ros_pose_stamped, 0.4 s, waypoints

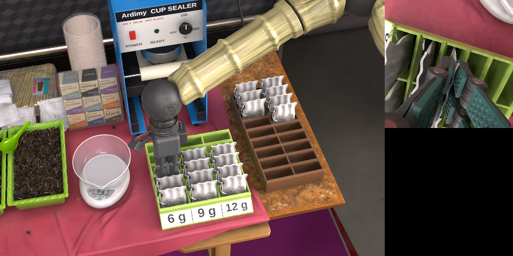R 764 -140 86, 1 0 -100, 66 -75 1, 5. Base. Camera 235 640 1274, 34 -58 -74, -87 -48 -2
pose: {position: {x: 0.7636, y: -0.1404, z: 0.0861}, orientation: {x: 0.935, y: 0.354, z: 0.002, w: 0.002}}
gripper: {position: 0.0047}
base: {forward: 0.0000, left: 0.0000, turn_left: 0.000}

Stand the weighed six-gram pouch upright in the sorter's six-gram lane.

pose: {position: {x: 0.7637, y: -0.1410, z: 0.0770}, orientation: {x: 0.935, y: 0.354, z: 0.004, w: 0.002}}
gripper: {position: 0.0035}
base: {forward: 0.0000, left: 0.0002, turn_left: 0.000}
